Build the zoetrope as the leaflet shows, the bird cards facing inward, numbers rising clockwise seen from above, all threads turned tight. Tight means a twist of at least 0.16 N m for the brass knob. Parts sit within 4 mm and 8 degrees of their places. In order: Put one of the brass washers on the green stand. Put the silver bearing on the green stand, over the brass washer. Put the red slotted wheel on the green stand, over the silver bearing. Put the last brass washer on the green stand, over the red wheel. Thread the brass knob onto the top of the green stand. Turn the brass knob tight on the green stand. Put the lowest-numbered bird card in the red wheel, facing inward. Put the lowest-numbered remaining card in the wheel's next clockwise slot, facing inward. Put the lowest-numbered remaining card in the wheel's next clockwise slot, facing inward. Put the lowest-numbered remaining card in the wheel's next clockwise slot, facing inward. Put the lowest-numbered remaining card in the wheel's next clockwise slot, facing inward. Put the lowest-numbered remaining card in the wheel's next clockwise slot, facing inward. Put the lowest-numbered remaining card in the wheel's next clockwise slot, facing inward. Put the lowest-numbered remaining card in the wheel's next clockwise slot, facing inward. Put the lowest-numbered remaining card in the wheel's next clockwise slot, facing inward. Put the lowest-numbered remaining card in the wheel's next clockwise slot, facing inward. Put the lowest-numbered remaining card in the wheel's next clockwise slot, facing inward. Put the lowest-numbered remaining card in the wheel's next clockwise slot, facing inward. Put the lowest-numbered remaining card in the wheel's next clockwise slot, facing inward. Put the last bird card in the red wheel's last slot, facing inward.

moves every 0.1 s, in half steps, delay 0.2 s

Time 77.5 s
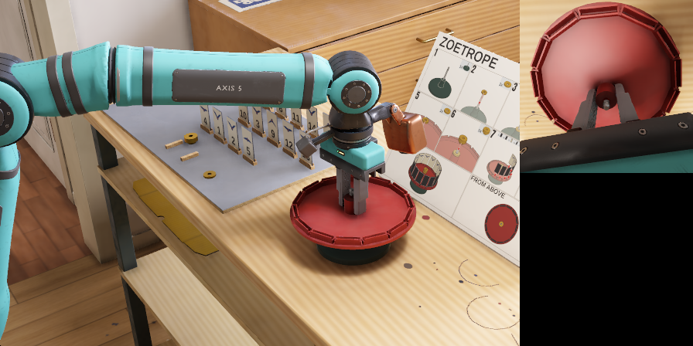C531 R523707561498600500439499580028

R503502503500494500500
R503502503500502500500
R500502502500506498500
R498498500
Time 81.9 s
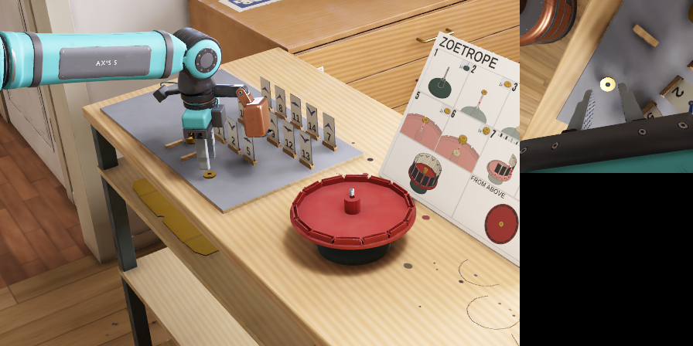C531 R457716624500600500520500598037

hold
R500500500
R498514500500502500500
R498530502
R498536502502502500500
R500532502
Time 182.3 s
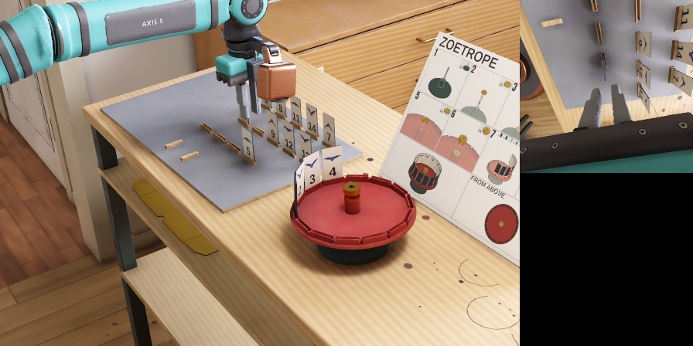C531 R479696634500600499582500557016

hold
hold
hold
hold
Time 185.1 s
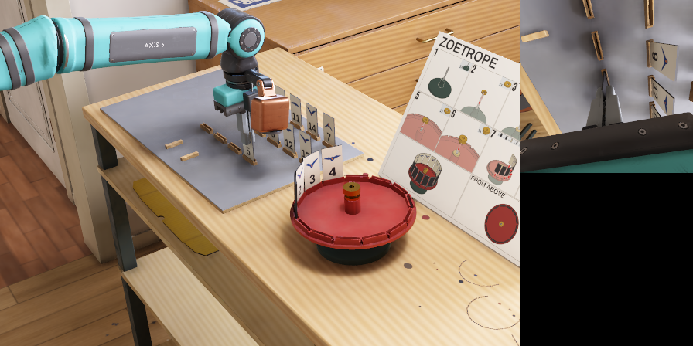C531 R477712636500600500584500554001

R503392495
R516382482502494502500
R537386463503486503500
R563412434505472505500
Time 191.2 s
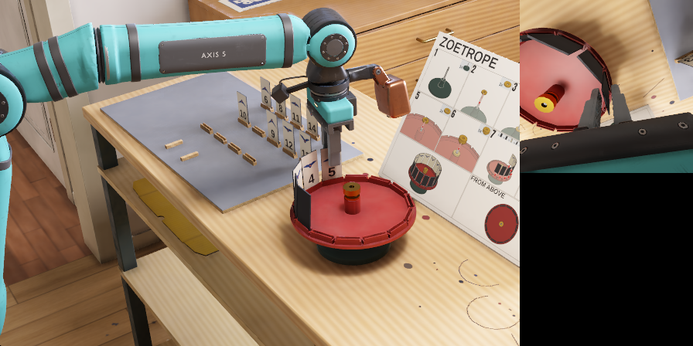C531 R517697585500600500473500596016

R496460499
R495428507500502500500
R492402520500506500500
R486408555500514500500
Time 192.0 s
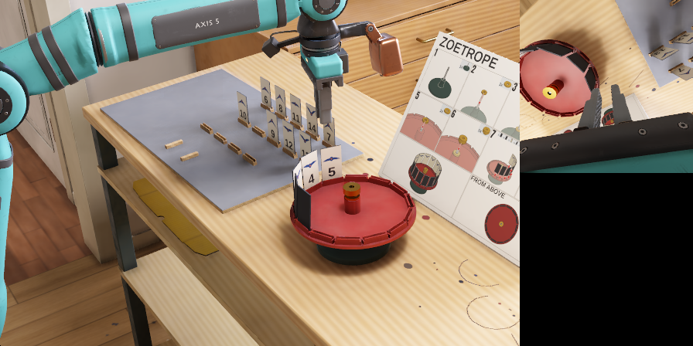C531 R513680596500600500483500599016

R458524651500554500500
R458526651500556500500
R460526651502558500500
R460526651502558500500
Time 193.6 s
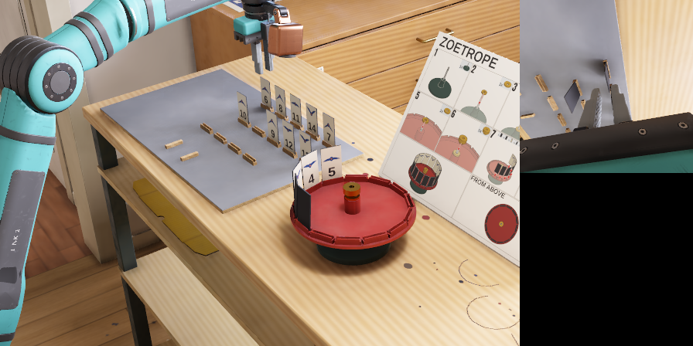C531 R487700695500600499584501554016

hold
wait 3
R501496494
hold
R501496494
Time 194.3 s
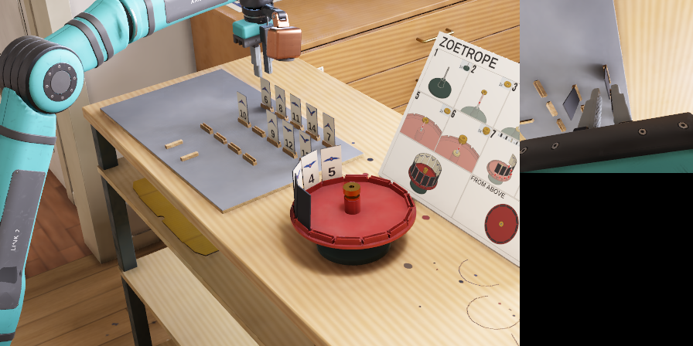C531 R487702696500600500584500554016

hold
hold
R499510496
R499526496
R500540498
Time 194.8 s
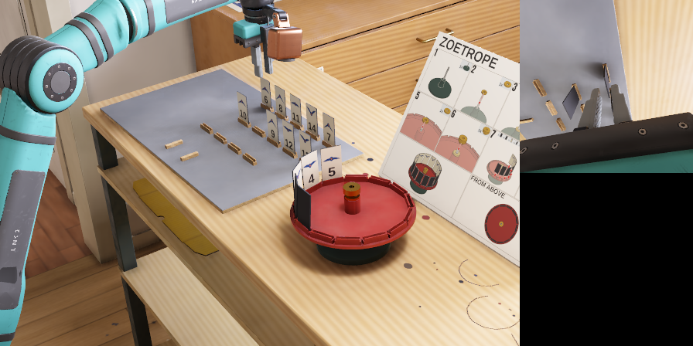C531 R487701696500600500584500554016

R500542498
R500536498
R499528496
R499516496
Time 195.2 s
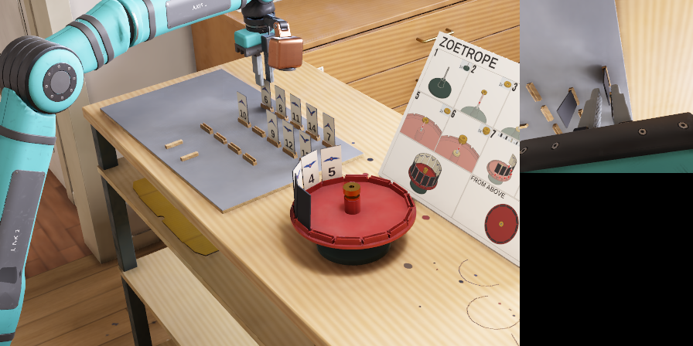C531 R487708696500600500584500554016

hold
hold
hold
R498496498500500500484
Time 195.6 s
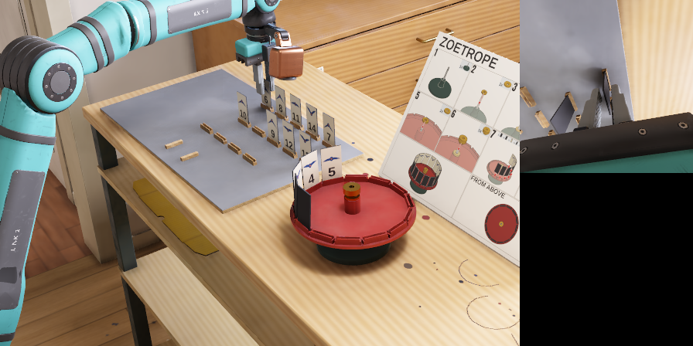C531 R487712695500600500584500554016

hold
hold
hold
R500492498
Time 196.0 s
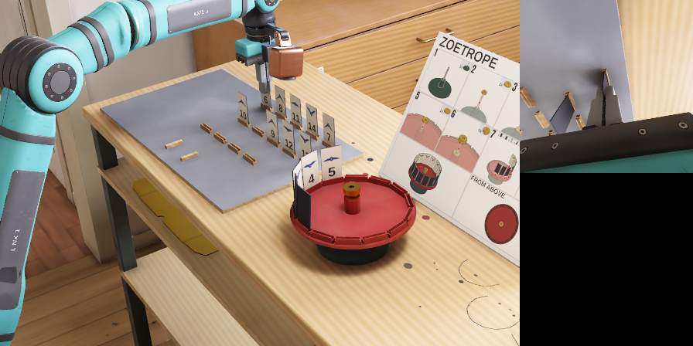C531 R487712695500600500584500554002

R500472498
R500446498
R499412496
R500388492
R507380470502496502500
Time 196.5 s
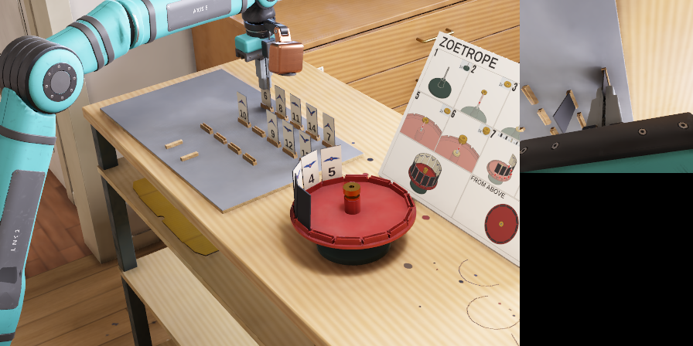C531 R487708695500600500584500554001

R519388440502490502500
R536418404505482503500
R544450377505476503500
R551476361505472505500
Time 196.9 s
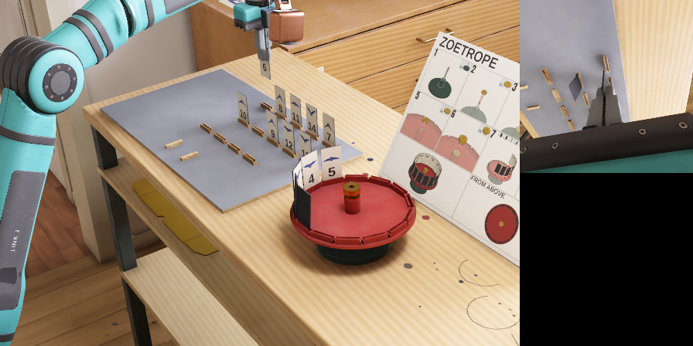C531 R489689691500600501583500556001

R552484357505470505500
R552484357505466505500
R552484357505464505500
R550484357506464507500
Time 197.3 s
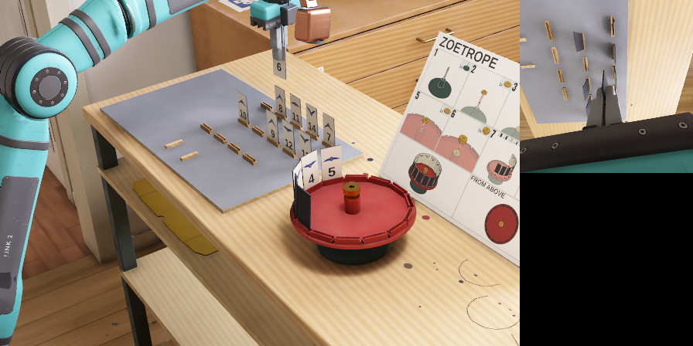C531 R498682668496600504573500569001

R552486357504464507500
R551484355504462507500
R549484356504462507500
R549484356504464507500
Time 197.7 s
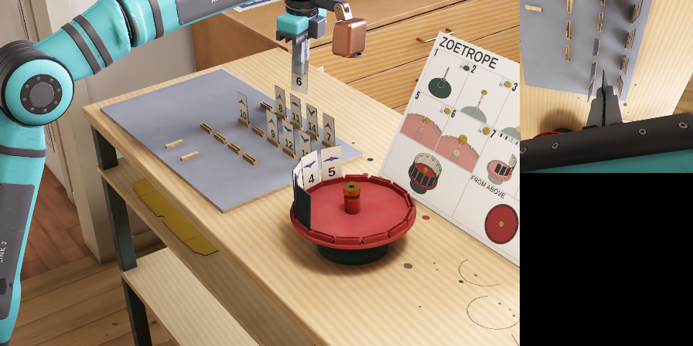C531 R507680643491599506555500583001

R550486357502466508500
R552484357502468508500
R550486357501470506500
R548486366501474506500
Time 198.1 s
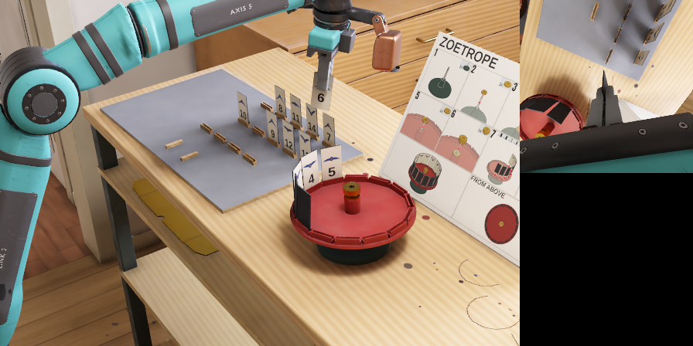C531 R517677617485599506535499594001

R540488380499480504500
R532492407498486502500
R524498433
R512498462
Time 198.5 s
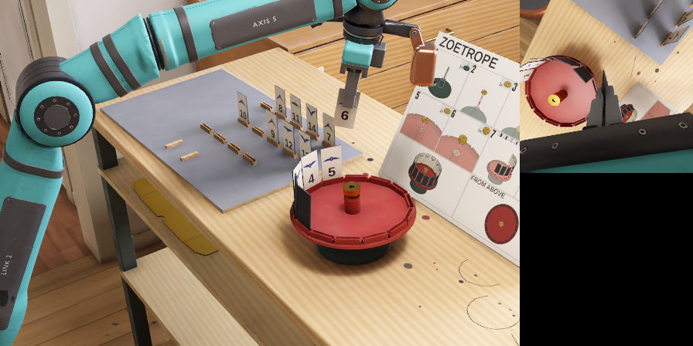C531 R526675593480598505518499598001

hold
hold
hold
hold
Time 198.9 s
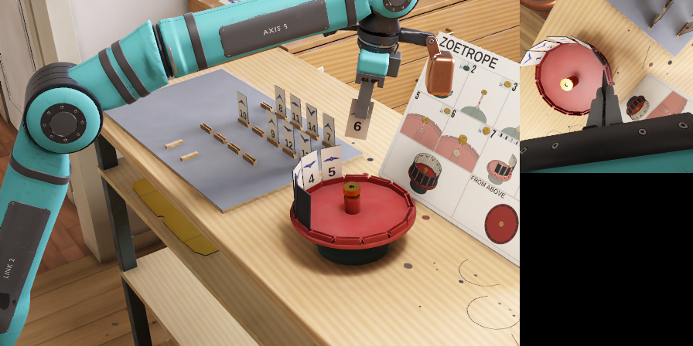C531 R530675584479598504515499599001

hold
R497498503
R495498505
hold
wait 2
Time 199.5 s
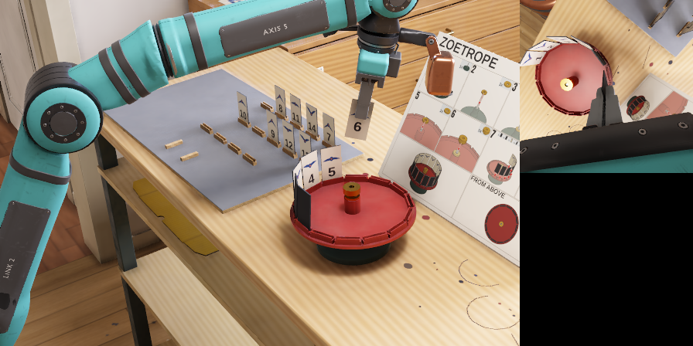C531 R530675585480598503515500599001

R498516500
R496538501
R496562501
R496574501
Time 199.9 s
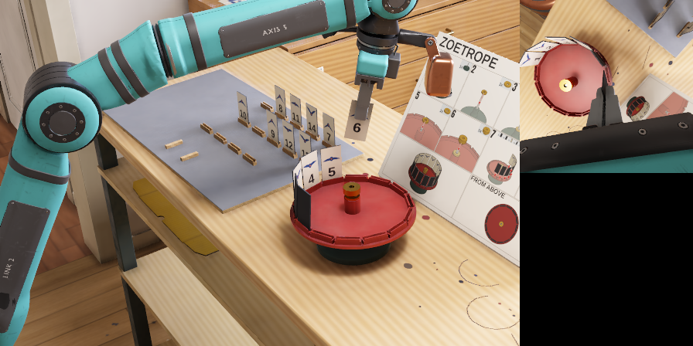C531 R530677585479598503515500599001

R498570500
R498558500
R498538500
R496526501
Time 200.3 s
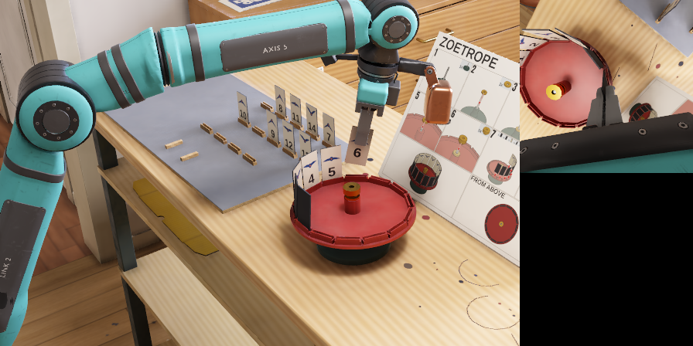C531 R529690585479598503515500599001

R498516500
R498512500
R500506500500502500500
R500502500500504498500
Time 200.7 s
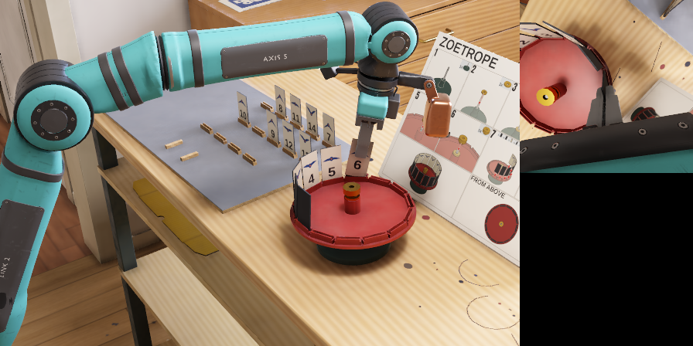C531 R529695585479598503515500599001

R498500500498504490500
R492500502495504479500
R488502503495504470500
R484502504494502466500
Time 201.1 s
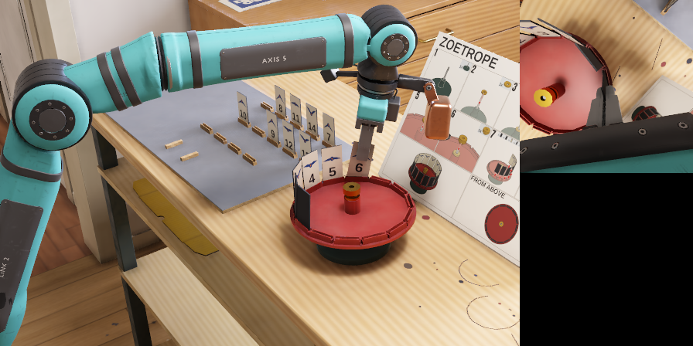C531 R530696585482598503517500598001

R484502504497494476500
R480500504497484488500
R472498502499470496500
R462498503500458500500
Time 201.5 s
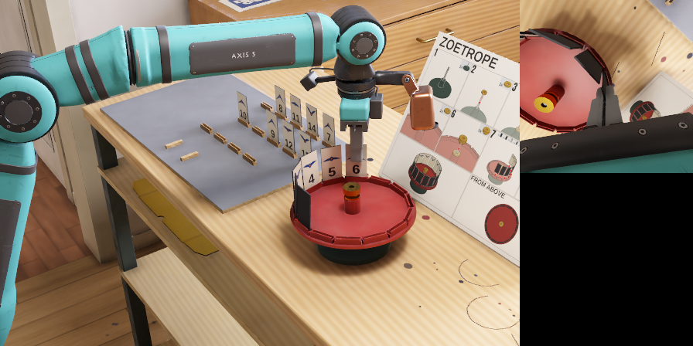C531 R527697585499600500517500599001

R451496501500448500500
R452496498500448500500
R462498496500458500500
R472496496500470500500
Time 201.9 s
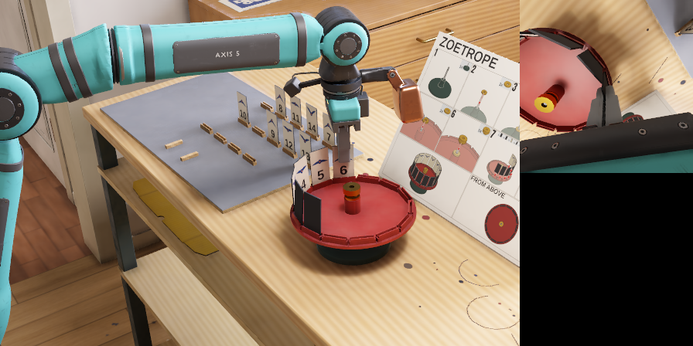C531 R521697585500600500490500599001

R485498497
hold
hold
hold
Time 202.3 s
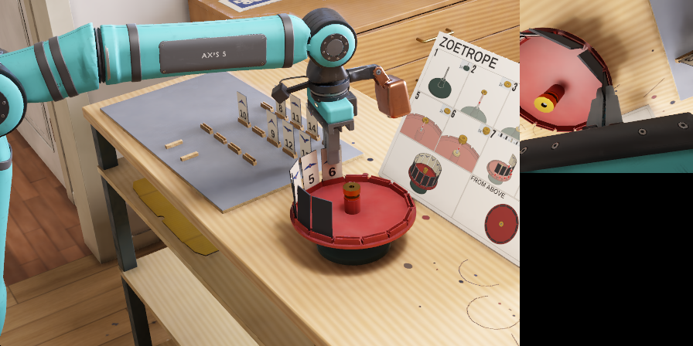C531 R517697585500600500473500596001

R498498500500500500515
hold
hold
hold
R496484499
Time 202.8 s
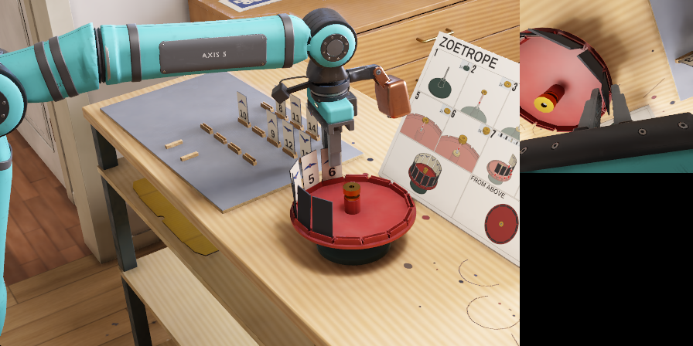C531 R517697585500600500473500596017

R496464499
R497436507500502500500
R499414521500508500500
R502414553500526500500
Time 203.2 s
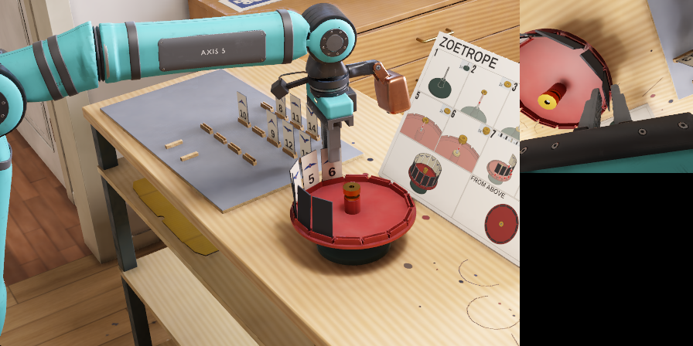C531 R516694585500600500473500596016

R502432592500548500500
R505460622500568500500
R505486640500582500500
R504508643500588500500
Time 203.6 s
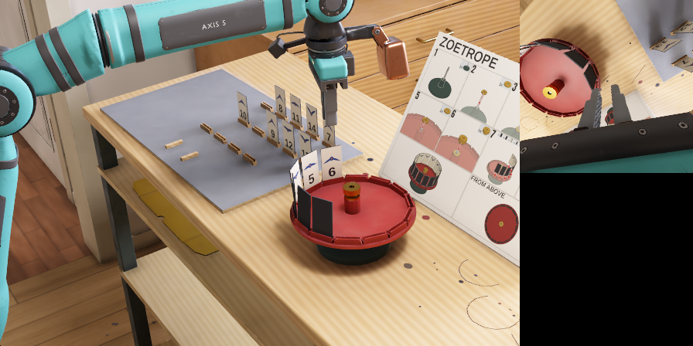C531 R517680595500600500492500600016

R503530641500592500500
R503548633502592500500
R504562626502588500500
R503568614502578500500
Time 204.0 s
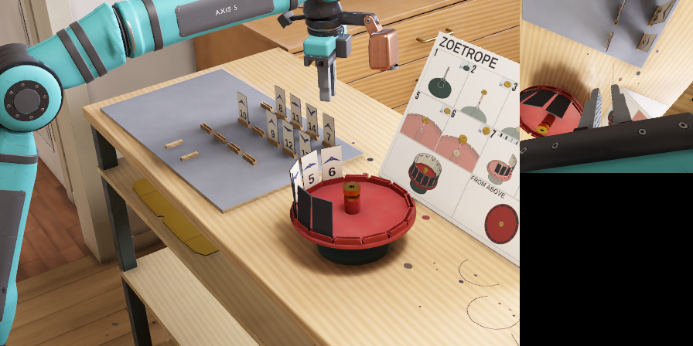C531 R518682621500600499545501589016

R504570598500564500500
R502564571500544500500
R500554543502524500500
R499536521
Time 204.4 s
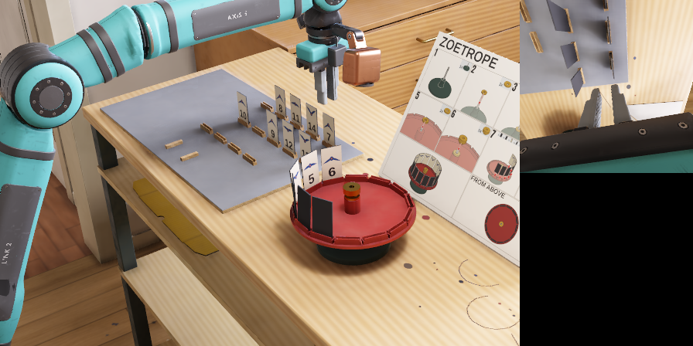C531 R519695641500600499581500559016

hold
hold
R500500498
hold
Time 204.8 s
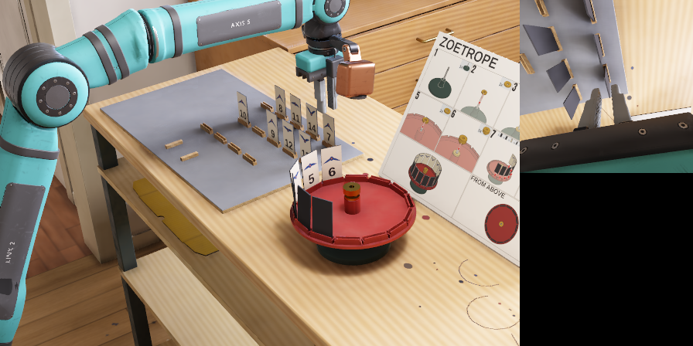C531 R519701645500600500585500553016

hold
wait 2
R499496496
hold
hold
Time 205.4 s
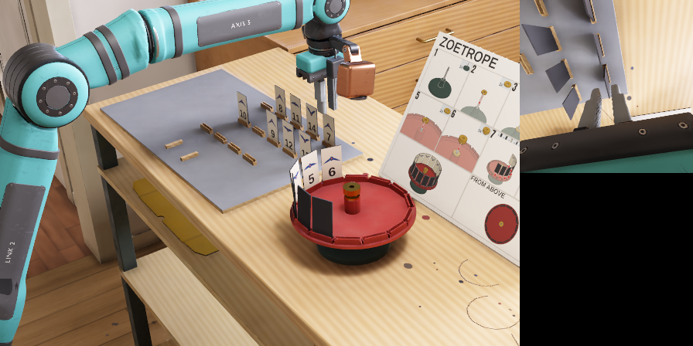C531 R519702645500600500585500553016

hold
R498512498
R498526500
R498540500
R500542500
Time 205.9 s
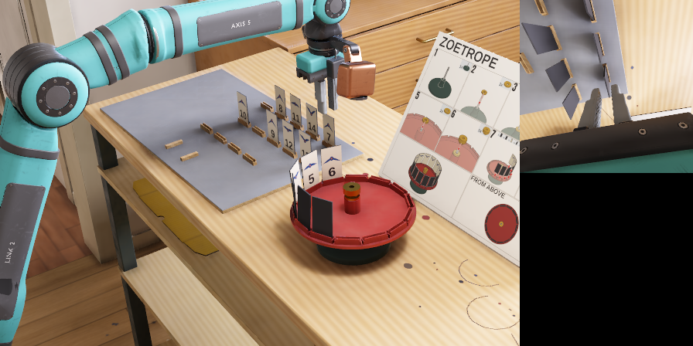C531 R519702645500600500585500553016

R500538498
R498528498
R498516498
hold
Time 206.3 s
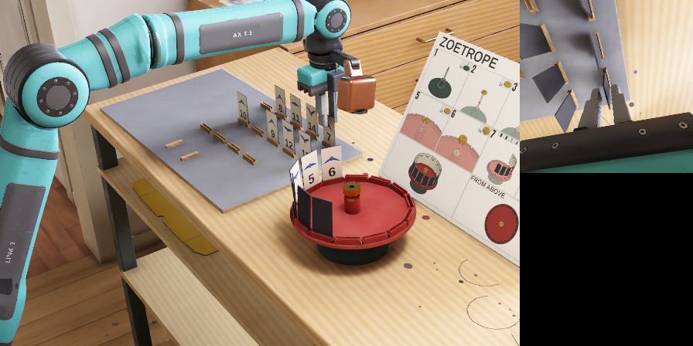C531 R519710645500600500585500553016

hold
hold
R500496498500500500484
hold
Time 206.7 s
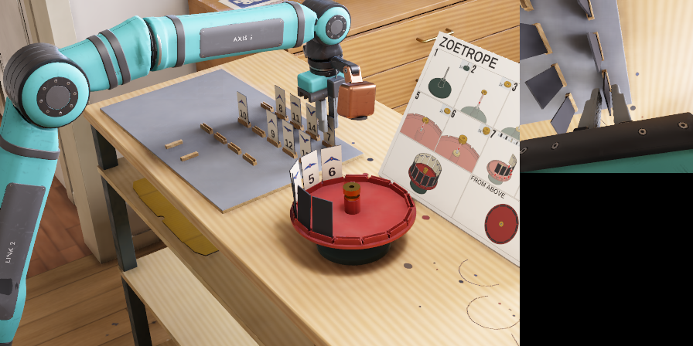C531 R519712645500600500585500553016

hold
hold
R498494498
R498474498
R498448498
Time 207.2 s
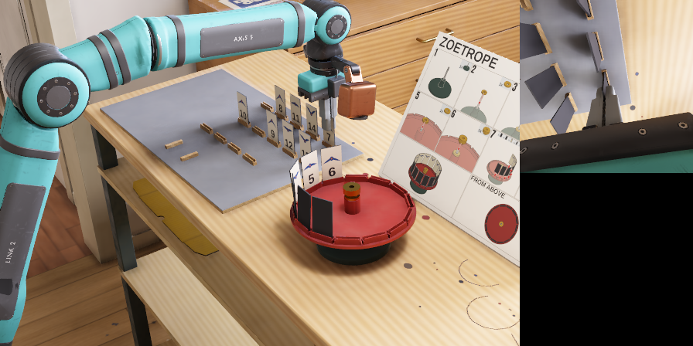C531 R519712645500600500585500553002

R498414498
R499392494500498500500
R502380475500490502500
R508384447503480503500
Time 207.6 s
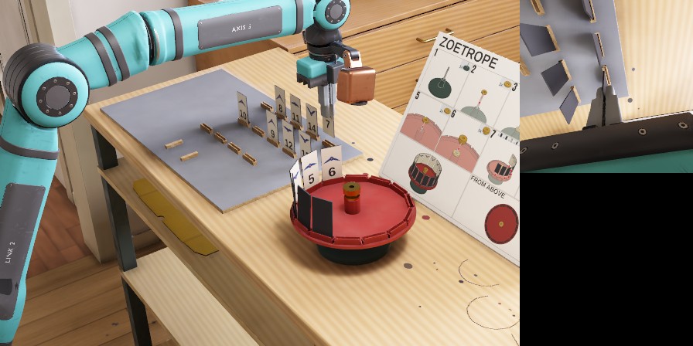C531 R519702645500600500585500553001

R514410409508462506500
R519440377510448510500
R522462360511438512500
R522472353511432514500
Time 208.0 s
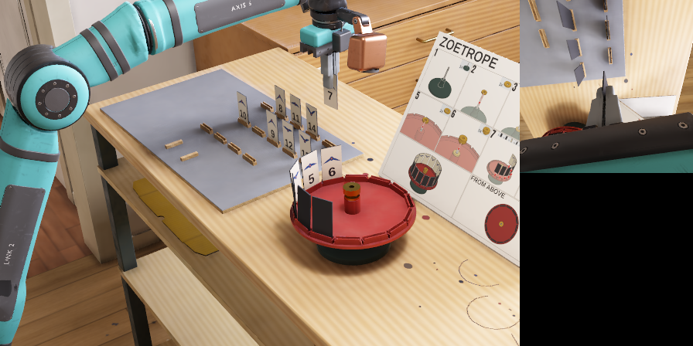C531 R521683634497600503575500566001

R520474354509432514500
R520474354507434515500
R519474365505442513500
R518480379502454510500
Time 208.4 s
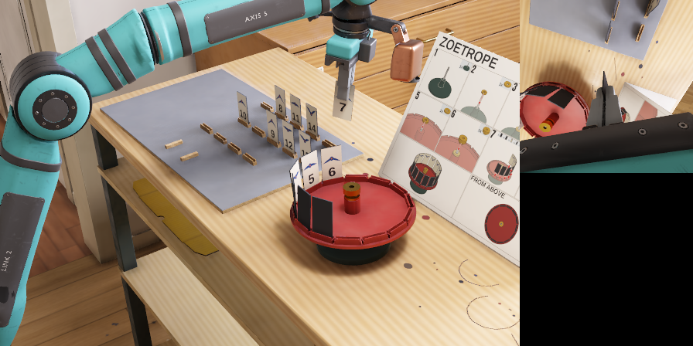C531 R525678608487599506542500591001

R513486405499470506500
R507490431
R504494462
R500496484
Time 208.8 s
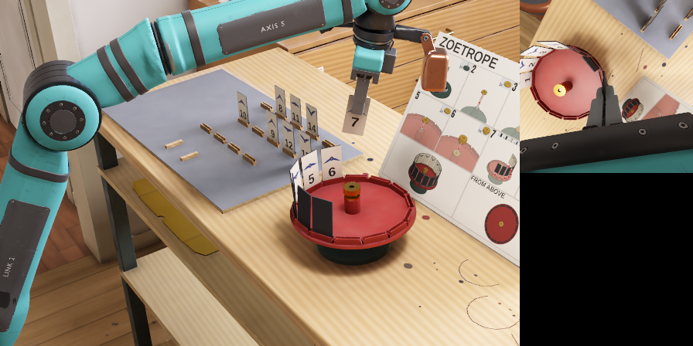C531 R529675588480598504516500599001

R500498498500500500500
hold
R496498501
R496500501
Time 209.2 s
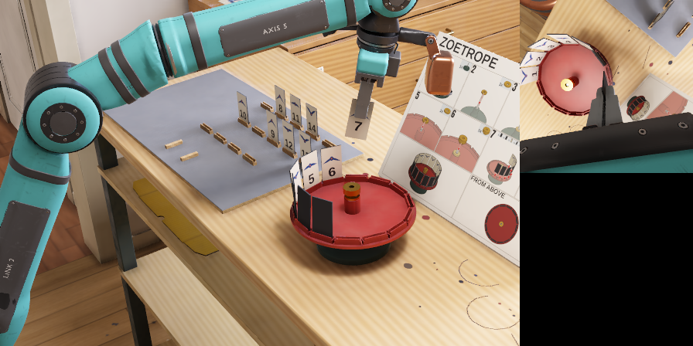C531 R530675584479598503516500599001

R497516503
R497538505
R497562503
R496574501
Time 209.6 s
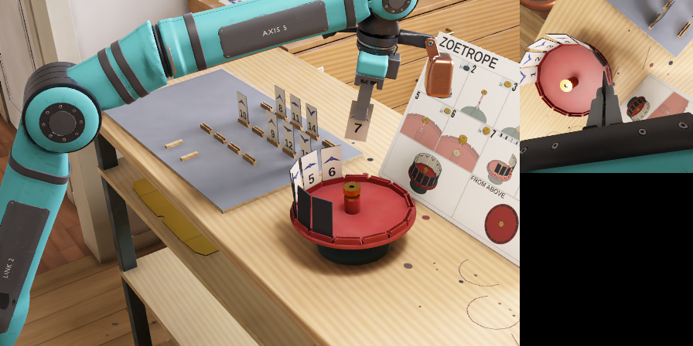C531 R529677585479598504516500599001

R496570501
R498558500
R498540500
R498526500
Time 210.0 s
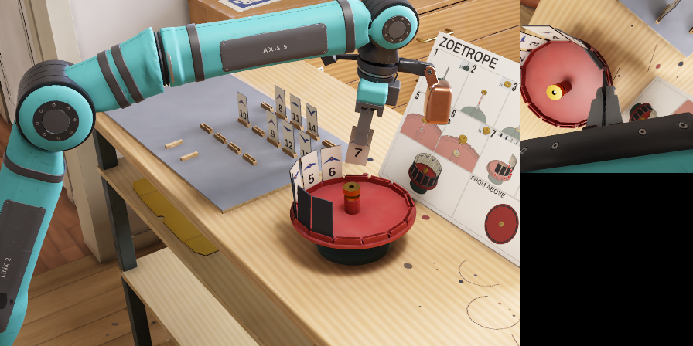C531 R529690585479598504516500599001

R498516500
R498510500
R500506500500502500500
R500502500500504498500
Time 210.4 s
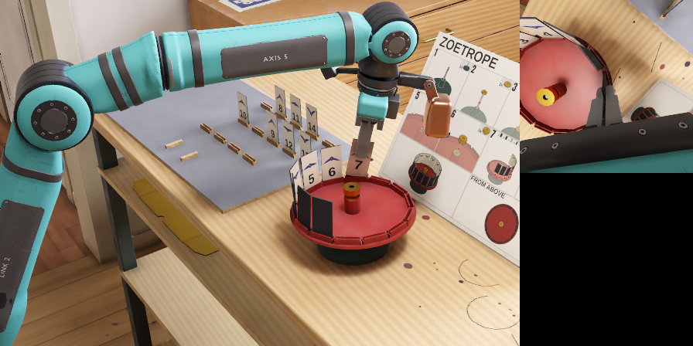C531 R529695585479598504516500599001

R498500500498504490500
R492500502495504479500
R486502503493504471500
R484502504492502467500
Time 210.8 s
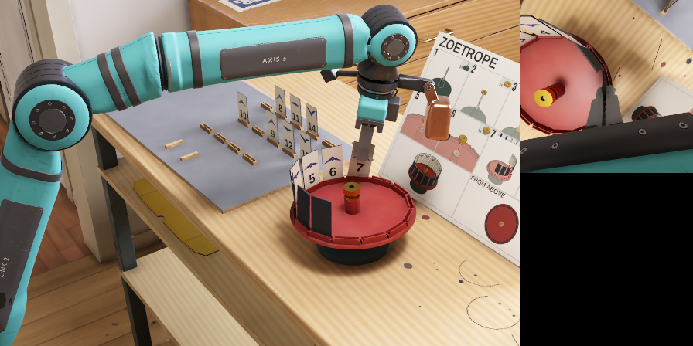C531 R530696585482598503518500598001

R484502504495494477500
R482500504499484486500
R472500502501470496500
R460498503500456500500
